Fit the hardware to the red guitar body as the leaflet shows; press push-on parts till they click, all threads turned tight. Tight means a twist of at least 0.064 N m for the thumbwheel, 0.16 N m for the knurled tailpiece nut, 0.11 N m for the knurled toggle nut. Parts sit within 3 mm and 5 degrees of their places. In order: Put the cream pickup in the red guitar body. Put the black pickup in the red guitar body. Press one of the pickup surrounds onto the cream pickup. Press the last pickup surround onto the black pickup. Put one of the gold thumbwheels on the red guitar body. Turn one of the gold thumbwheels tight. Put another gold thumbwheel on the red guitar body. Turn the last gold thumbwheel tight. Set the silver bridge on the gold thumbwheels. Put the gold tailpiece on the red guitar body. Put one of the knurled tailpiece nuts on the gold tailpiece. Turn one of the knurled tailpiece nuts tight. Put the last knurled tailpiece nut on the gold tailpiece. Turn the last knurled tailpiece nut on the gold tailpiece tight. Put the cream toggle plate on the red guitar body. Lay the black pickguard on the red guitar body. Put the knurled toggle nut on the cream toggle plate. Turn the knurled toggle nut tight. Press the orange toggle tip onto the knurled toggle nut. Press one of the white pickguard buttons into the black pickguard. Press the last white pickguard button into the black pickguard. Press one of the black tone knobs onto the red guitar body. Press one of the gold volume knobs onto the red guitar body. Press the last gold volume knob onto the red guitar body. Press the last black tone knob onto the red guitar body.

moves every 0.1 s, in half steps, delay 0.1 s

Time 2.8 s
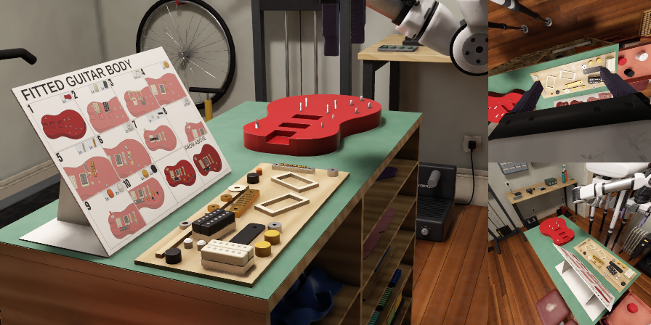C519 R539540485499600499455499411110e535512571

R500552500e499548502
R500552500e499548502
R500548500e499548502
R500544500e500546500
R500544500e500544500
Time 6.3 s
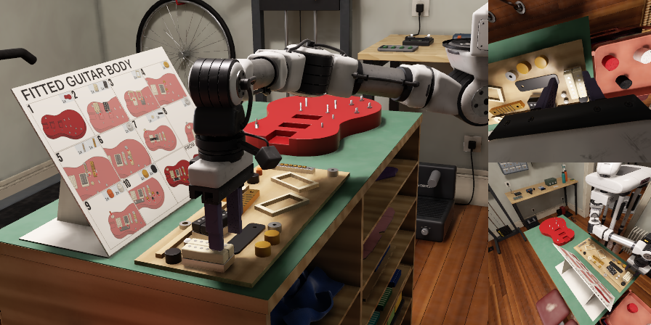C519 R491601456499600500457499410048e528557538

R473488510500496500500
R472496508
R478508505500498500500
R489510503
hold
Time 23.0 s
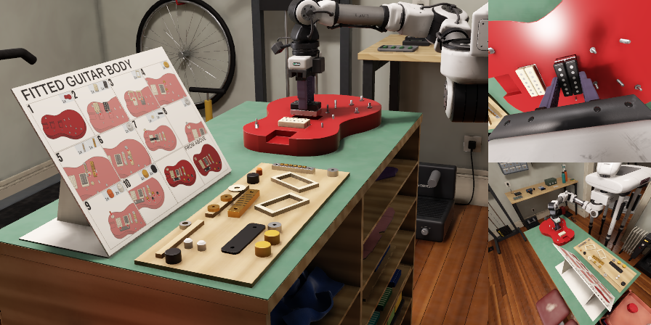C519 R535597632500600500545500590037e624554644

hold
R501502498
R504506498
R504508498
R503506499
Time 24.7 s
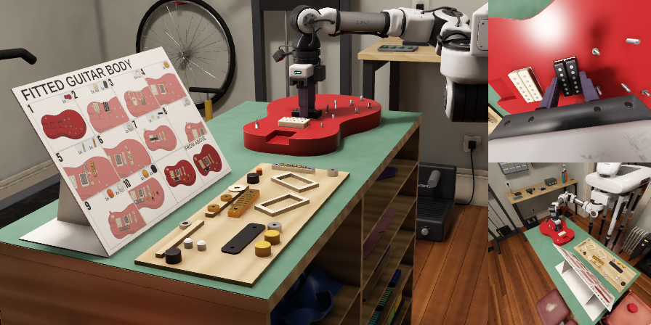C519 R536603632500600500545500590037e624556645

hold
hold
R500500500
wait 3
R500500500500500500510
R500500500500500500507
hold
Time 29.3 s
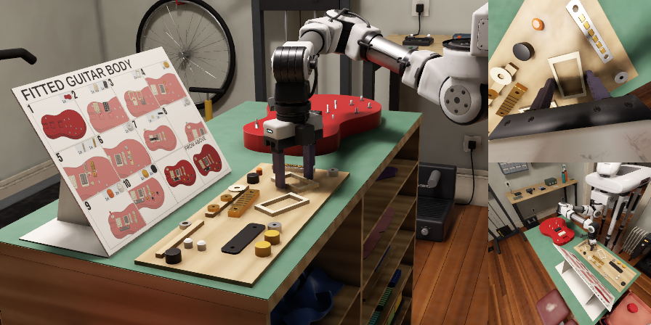C519 R521612537499600500582500558053e554551621

hold
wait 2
R500482507500496500500
R501462517500494500500
R503452542500490500500
R504454568500486500500
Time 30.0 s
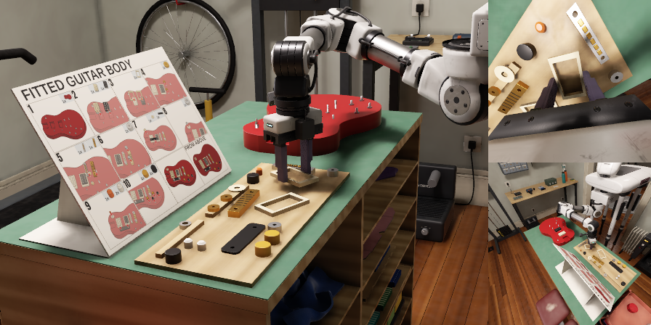C519 R521607539499600500580501560049e558549624

R506460587500484500500e566512554
R507468597500482500500
R506476599500482500500
R506480602501482498500
R505486604501482498500
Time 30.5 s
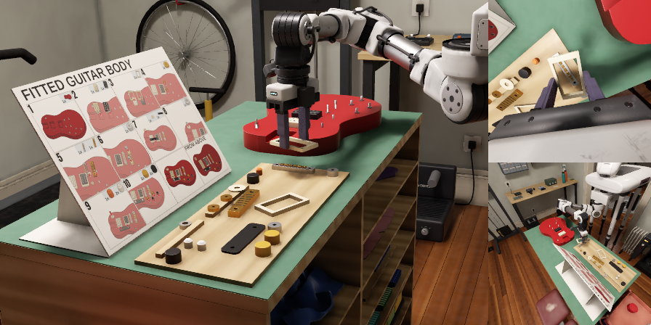C519 R523598561499600499571501571049e574553635

R505488604502482501500e584500532
R507492605502484501500e583494525
R507494605502484501500e578490517
R505498604500482500500e576490513
R506502602501482498500
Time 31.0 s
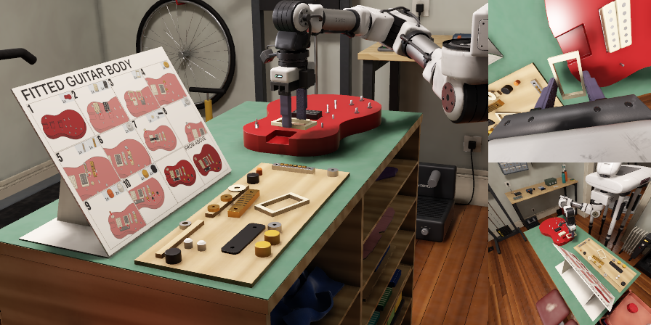C519 R525595591499600500557500582049e599553643

R506506595500484500500
R506510583500486500500e545506506
R505514561502488501500e538486499
R502514539502492501500e523486497
R501510517
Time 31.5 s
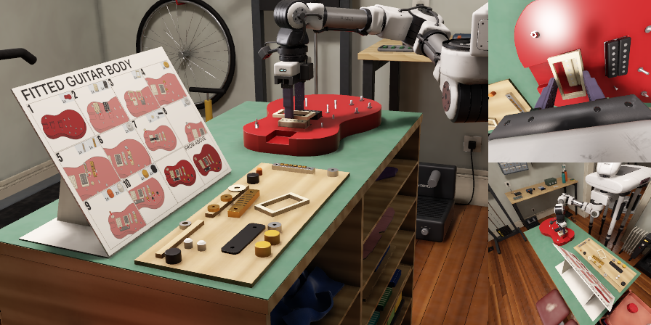C519 R526597612499600500546500589049e610554645

R499504506
hold
hold
R501504498
R501508498
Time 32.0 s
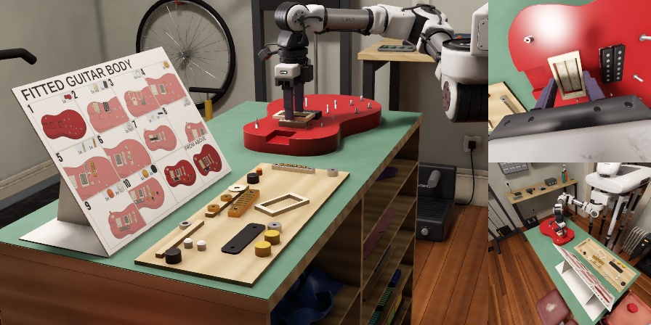C519 R526598613499600500545500589049e610554645

R500508500501500498500
R498506499
R498506499
R500506500
hold
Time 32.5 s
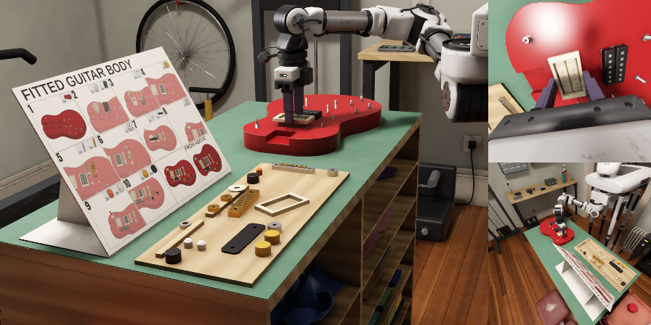C519 R526600613500600501545499589049e610554645

hold
hold
R500506500
R500512500
R501516498
R501516498
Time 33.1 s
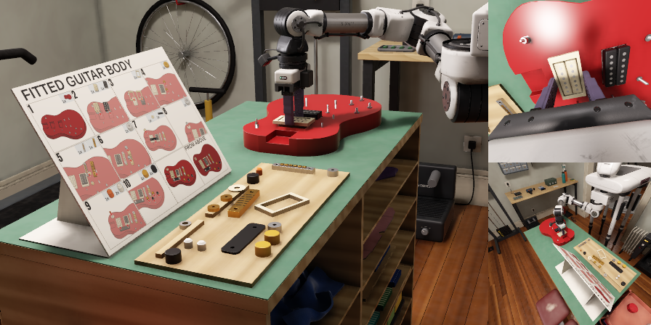C519 R526602613500600501545499589049e610555645

R500514500
R500516500500500500500
R500518500
hold
hold
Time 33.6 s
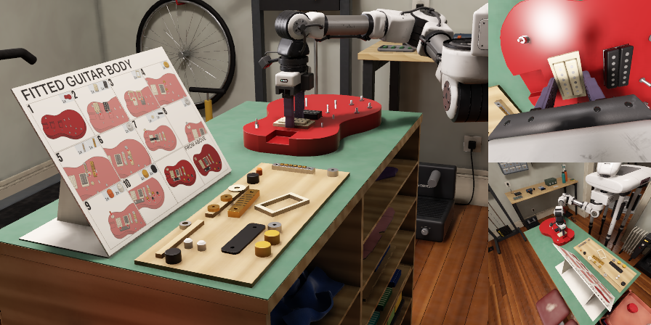C519 R526603613499600501545499589049e610556645

R500510500
R500504500500500500510
R500502500500500500507
hold
hold
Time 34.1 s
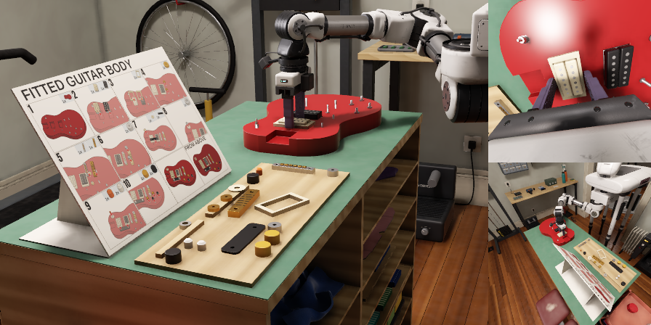C519 R526603613499600501545499589059e610556645

R500498500
R499480497500498500500
R497462489500494500504
R494462456500486500500
R491476422500476500500
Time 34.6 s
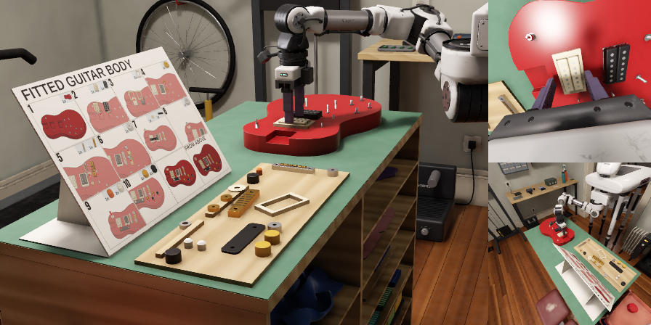C519 R526598611499600501542500591056e610554645

R490488400500468500500
R488494392500466500500
R487500390498468499500
R489504391498468499500
R488506392500466500500e417498475
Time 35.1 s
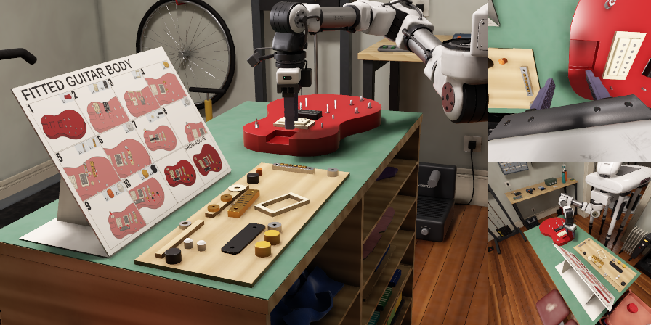C519 R523596584500600501515499599060e595549641

R488506392500466500500
R486508391498466499500
R488508392498468499500
R488510392499468502500
R488512392499466502500
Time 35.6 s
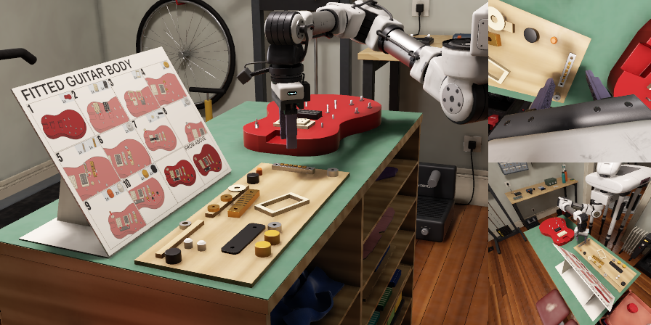C519 R519598553500600501481499598060e567547629

R488514392500466500500
R488516392500468500500
R488516392499468502500
R489518395497468501500
R489522402498468499500
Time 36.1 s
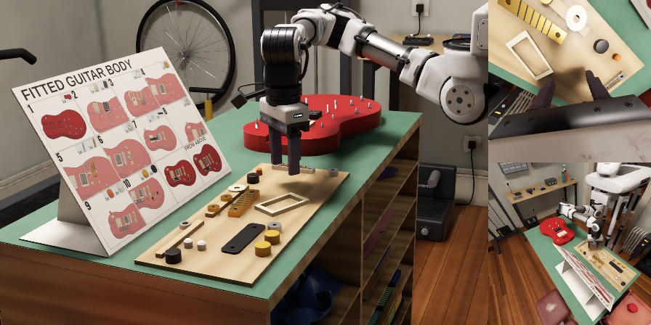C519 R516602524499600500453499588060e546547609

R490526412500472500500e445522429
R494526436499480502500
R496522460499486502500
R498512485
hold
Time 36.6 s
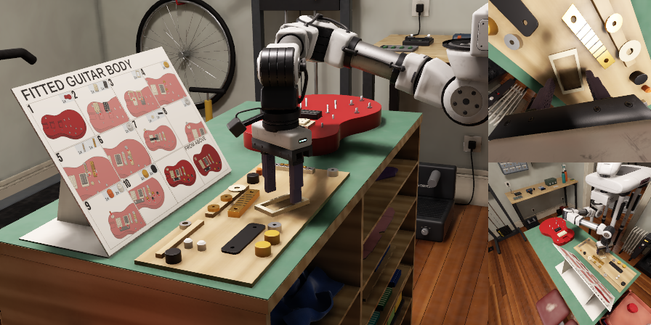C519 R514608509499600500438499579060e537551597

R500500500
hold
R500502500
R500508500
R500514500
R500516500
